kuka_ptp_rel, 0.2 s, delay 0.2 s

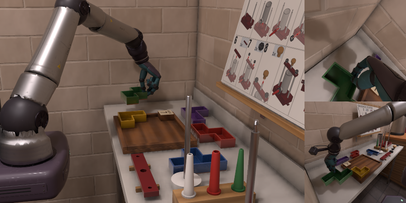R joints -58 42 -7 67 -12 54 48, 452 485 84, -24 -4 -97, 95 18 -24, 0, tips 15 39 124, 21 53 125, 7 53 124, -9 34 64, -21 41 52. Torso joints 604. Base. Camera 238 -846 457, 17 94 -29, 98 -18 0

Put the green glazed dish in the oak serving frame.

PTP_REL {A1 2.18, A2 -6.83, A3 -1.13, A4 10.55, A5 -0.40, A6 -4.22, A7 -1.09}
